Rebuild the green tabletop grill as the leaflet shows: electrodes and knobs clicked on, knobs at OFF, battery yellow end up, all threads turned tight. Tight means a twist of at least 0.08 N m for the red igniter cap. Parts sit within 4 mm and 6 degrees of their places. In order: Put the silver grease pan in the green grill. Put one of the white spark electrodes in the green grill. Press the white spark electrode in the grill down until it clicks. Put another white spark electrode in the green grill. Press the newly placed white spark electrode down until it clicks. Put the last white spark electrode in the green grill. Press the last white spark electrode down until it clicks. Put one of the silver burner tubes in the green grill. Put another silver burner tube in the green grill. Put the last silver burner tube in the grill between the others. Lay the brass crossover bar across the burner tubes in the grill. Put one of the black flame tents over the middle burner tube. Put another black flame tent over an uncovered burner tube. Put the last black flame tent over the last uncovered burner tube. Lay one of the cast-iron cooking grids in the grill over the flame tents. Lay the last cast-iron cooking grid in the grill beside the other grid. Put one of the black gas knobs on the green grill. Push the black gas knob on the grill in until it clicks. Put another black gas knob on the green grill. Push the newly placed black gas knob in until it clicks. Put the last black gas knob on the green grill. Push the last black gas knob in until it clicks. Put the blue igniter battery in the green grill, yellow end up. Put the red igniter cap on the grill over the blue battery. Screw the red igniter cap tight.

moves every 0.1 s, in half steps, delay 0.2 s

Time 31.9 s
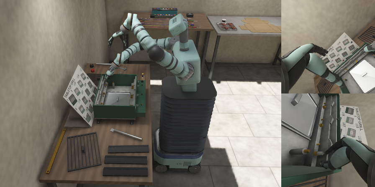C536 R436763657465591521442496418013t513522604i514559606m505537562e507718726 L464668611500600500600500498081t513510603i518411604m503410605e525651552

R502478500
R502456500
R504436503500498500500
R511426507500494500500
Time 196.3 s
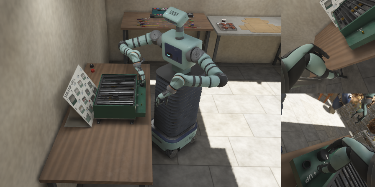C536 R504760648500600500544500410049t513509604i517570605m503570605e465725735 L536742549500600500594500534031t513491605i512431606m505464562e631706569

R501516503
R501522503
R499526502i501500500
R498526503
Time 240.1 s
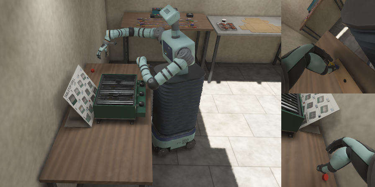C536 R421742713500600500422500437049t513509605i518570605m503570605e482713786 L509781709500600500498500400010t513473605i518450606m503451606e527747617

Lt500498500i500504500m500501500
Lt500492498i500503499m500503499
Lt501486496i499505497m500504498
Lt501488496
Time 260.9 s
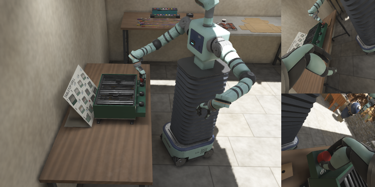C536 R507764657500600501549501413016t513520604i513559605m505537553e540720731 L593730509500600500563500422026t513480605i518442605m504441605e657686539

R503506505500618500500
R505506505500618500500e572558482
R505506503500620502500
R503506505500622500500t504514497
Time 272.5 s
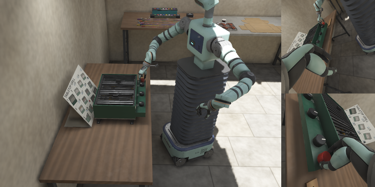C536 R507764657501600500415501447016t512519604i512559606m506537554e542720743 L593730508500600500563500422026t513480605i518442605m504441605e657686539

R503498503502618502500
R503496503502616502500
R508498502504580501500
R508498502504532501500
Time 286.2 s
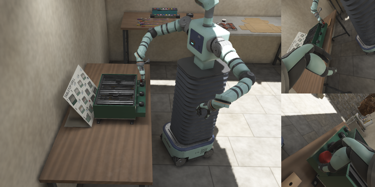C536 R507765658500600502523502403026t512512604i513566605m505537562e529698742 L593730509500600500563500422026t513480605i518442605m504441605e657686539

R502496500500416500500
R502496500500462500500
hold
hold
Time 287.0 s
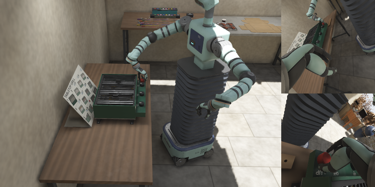C536 R507764658500600500586500449026t512512604i513566605m505537562e527700723 L593730509500600500563500422026t513480605i518442605m504441605e657686539

hold
hold
Rt501501500
Rt501505500i500495500
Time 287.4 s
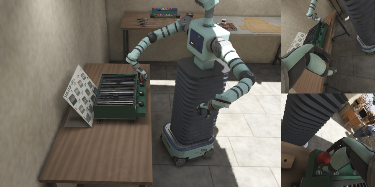C536 R507765657500600500586500449026t512512604i513566605m505537562e527700722 L593730508500600500563500422026t513480605i518442605m504441605e657686539

R502496502500498500500
Rt500505500
R502496502500500500500t500499500i500496500
Ri500496500
Ri500496500
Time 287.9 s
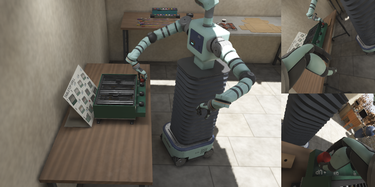C536 R507765657500600500586500450021t513516604i513561605m505537562e527700722 L593730509500600500563500422026t513480605i518442605m504441605e657686539

R501496504i500496500
R499498504500508500500i499500500
R499498504500540500500t500507500i500495499m500500499
R501498504500578500500t501513498i502488497m500500497
R501498504500602500500t501517497i502484496
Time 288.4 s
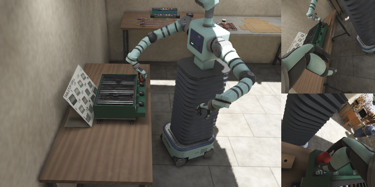C536 R507765657500600500585500448021t513514604i513559605m505537562e527700723 L593730508500600500563500422026t513480605i518442605m504441605e657686539

R499498504500612502500t501514497m500500497
R499498506500610502500t502515497i502482495m500500497
R501498504498604502500t501514497
R505498503498600500500t501513497i503482495m500500497e524528536
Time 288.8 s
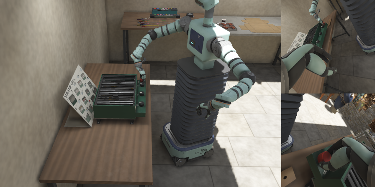C536 R507765657500600502532502405016t513519604i513559605m505537559e529700740 L593730509500600500563500422026t513480605i518442605m504441605e657686539

R505498503498602500500e545576520
R501498504498610502500
R501498506499616504500t503513497m500500498
R501496504499598504500
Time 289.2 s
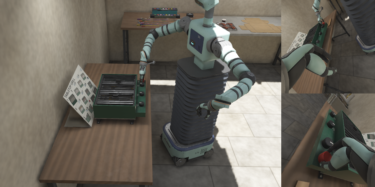C536 R507765657501600502457502410016t511520604i513559606m505537556e534705748 L593730508500600501563500422026t513480605i518442605m504441605e657686539

R501496504500552502500
R503498507500516502500t503512497m500501498
R503498507
hold
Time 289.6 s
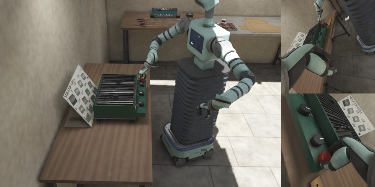C536 R507765657501600500411500454016t511520604i514560606m505537554e541718742 L593730508500600501563500422026t513480605i518442605m504441605e657686539

R503496507502512500500
R503496507502538500500
R503498507502562500500
R503498507502580500500t504513497
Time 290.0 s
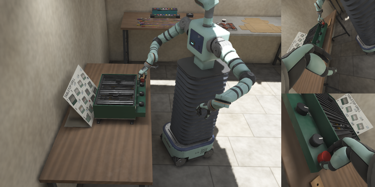C536 R507765657500600500409500458016t512520604i514560606m505538553e541719742 L593730508500600500563500422026t513480605i518442605m504441605e657686539

R505498507502574500500
R504498509502540500500t508513497e522522458
hold
hold
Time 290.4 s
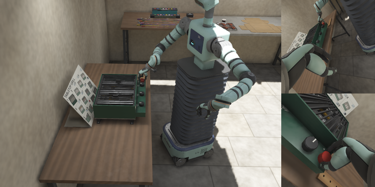C536 R507765657500600500400500507016t511520604i516559606m505538553e549729729 L593731508500600501563500422026t513480605i518442605m504441605e657686539

hold
R505498513500530500500
R504498511500558500500
R503496507502576500500
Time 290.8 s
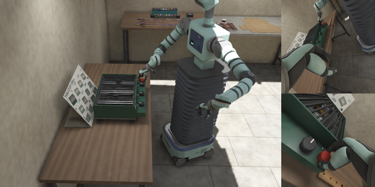C536 R507765657500600500401500512016t514520604i515559606m505538553e549729728 L593730508500600500563500422026t513480605i518442605m504441605e657685539

R503496503502582500500
R504498501502554500500t505516496i501485495
R504498501502520502500
hold
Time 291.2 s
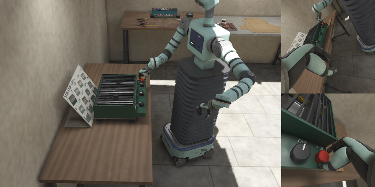C536 R507765659501600500419501559016t512518604i514556605m505538553e561736710 L593730509500600500563500422026t513480605i518442605m504441605e657686539

R502498502500502500500
Rt510515497
Rt507512498i500490497
R502496500t503504499i500496499
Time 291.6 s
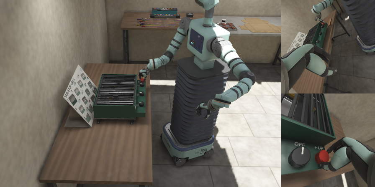C536 R507765659500600500424500565015t511519604i514556605m505538553e563736707 L593730509500600500563500422026t513480605i518442605m504441605e657686539

Rt500499500i500501500e494498501
Rt500498500
R502494502t500498500i500501500
R502478502t501497500i501502500
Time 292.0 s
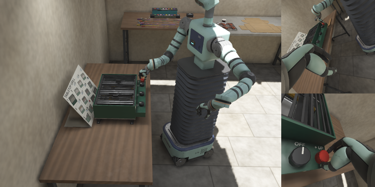C536 R507765659500600501424500565017t510518604i514557605m505538553e562736707 L593730509500600500563500422026t513480605i518442605m504441605e657686539

R502458502500500500500t501494500i500506500m500500501
R503444505500494500500t502493500i500509500m500499505
R504438511500484500500t502496500i499507500m500498506
R507448524500464500500m500499506
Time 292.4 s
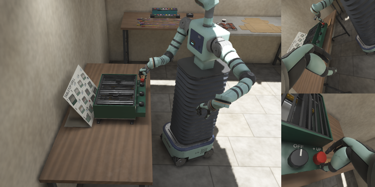C536 R507760659500600500424500565022t510515604i514560605m505538553e563736705 L593730508500600500563500422026t513480605i518442605m504441605e657686539

R510460535500444500500m500500505
R513464540500436500500
R515466540500434500500m500500503
R516470539500434498500
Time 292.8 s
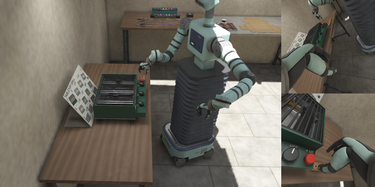C536 R509749663500600500410500543028t512511604i513567605m505536560e563738712 L593730508500600501563500422026t513480605i518442605m504441605e657686539

R516470539500434498500
R516468539498434498500
R514468538498434498500
R514470538498436498500
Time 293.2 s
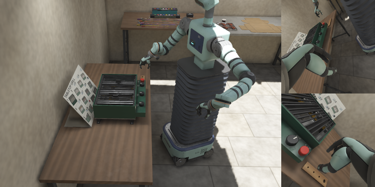C536 R512743671499600501400499495028t512511604i513567605m505536562e555733736 L593730509500600500563500422026t513480605i518442605m504441605e657686539

R512472536498442498500
R510478529498454500500
R506484520500470500500
R502490509500484500500
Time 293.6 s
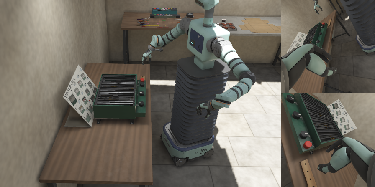C536 R515736679500600500414500450028t512511604i513567605m505536563e553724756 L593730509500600500563500422026t513480605i518442605m504441605e657686539

hold
R502498502
hold
hold
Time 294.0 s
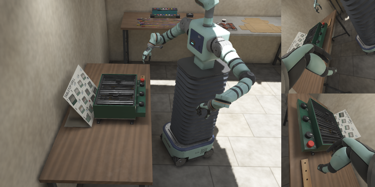C536 R515735681500600500422500437028t512511604i513567605m505536563e553721760 L593730509500600500563500422026t513480605i518442605m504441605e657686539

hold
R501498504
hold
hold
hold
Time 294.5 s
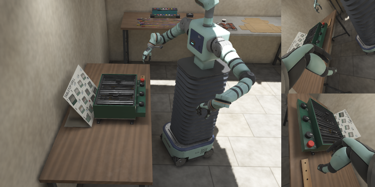C536 R515735681500600500422500438028t512511604i513567605m505536563e554721761 L593730509500600500563500422026t513480605i518442605m504441605e657686539

hold
hold
hold
hold
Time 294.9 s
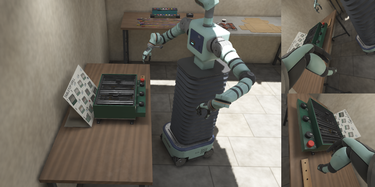C536 R515735681500600500422500438028t512511604i513567605m505536563e554721761 L593730509500600500563500422026t513480605i518442605m504441605e657686539

hold
hold
hold
hold
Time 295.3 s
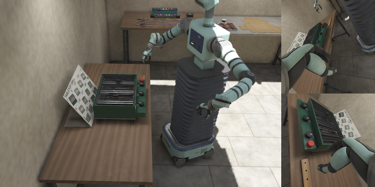C536 R515735681500600500422500438028t512511604i513567605m505536563e554721761 L593730509500600500563500422026t513480605i518442605m504441605e657686539

done
